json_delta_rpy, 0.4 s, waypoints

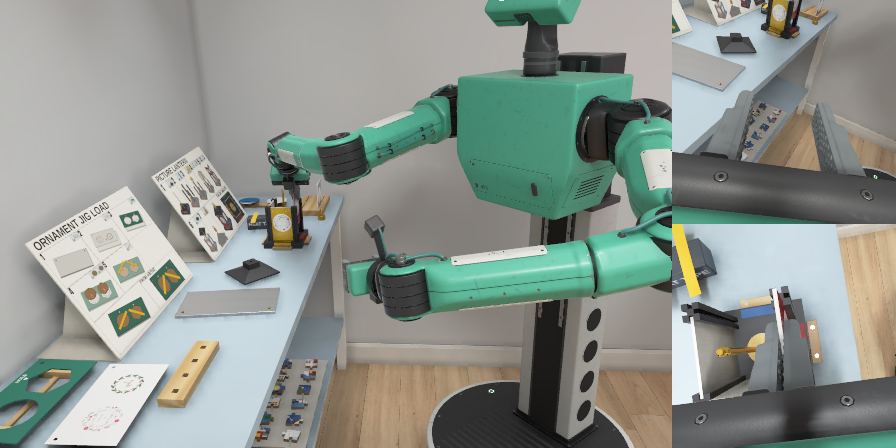R 341 -642 152, -36 -41 -83, -75 66 0, 2. L 609 62 231, -30 -93 -20, -95 31 1, 47. Base. Camera 1156 821 637, -52 -79 -33, -83 56 -5

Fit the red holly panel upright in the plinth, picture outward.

{"right": {"position": {"x": 0.1, "y": 1.0, "z": -37.8}, "rotation": {"roll": 0.0, "pitch": -0.1, "yaw": 0.0}, "grip": 0.00}, "left": {"position": {"x": -0.2, "y": -0.1, "z": 0.1}}, "base": {"forward": 0.0, "left": -0.2, "turn_left": 0.0}}
